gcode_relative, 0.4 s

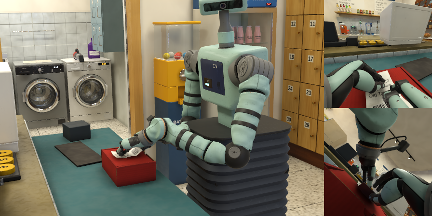R 420 -8 103, 82 0 -57, 57 -1 82, 15, tips 12 24 105, 18 52 105, 4 52 105. L 476 -7 90, 9 -71 -70, -99 -10 -2, 0, tips 12 -35 104, 18 -42 106, 5 -45 105. Base. Camera 874 1444 588, -35 -91 -21, -93 37 -2

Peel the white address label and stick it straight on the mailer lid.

T1 G91 G1 X-6.8 Y0.0 Z1.5 A0.0 B0.0 C0.0 S14.5
T1 M100 (thumb) 0.4 1.3 -0.3
T2 G91 G1 X0.0 Y0.0 Z0.0 A0.0 B0.0 C0.0 S0.5
